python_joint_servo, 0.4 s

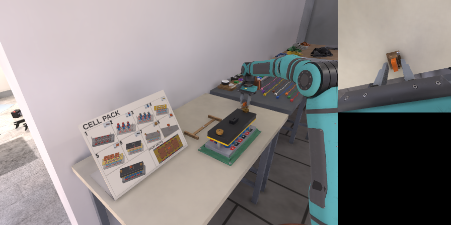R joints 35 22 84 1 74 47, 720 -464 37, 0 1 -100, 99 13 0, 34. Base. Camera 93 638 605, 71 -53 -46, -62 -78 -5
arm.servo_j([0.616, 0.382, 1.472, 0.011, 1.287, 0.825])
arm.gripper.move(0.034)
base.move(0.000, 0.000, 0.000)

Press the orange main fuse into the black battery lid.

arm.servo_j([0.616, 0.383, 1.472, 0.011, 1.287, 0.825])
arm.gripper.move(0.002)
